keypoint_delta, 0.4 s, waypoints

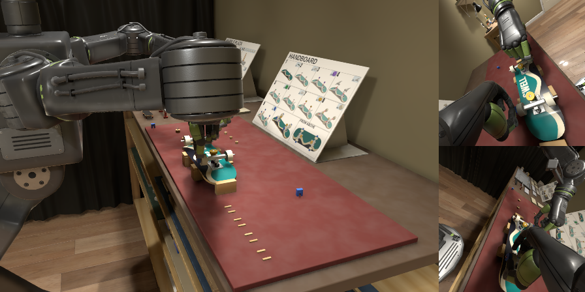R -55 337 810, -1 100 0, -15 0 99, 10, tips 17 29 107, 18 65 108, 6 43 74, -10 40 66, -22 39 60. L -17 336 980, -1 100 0, -54 0 84, 0, tips 18 -39 106, 19 -51 108, 7 -43 68, -10 -41 61, -21 -40 55. Base. Camera 425, 0 36 93, 100 1 0

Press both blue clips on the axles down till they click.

R500501500500500507502500494t500505500i500495500m500500500r500500500l500500500 L500501500499501500499501500t500499499i500501499m500500500r500500501l500500500 B500500500
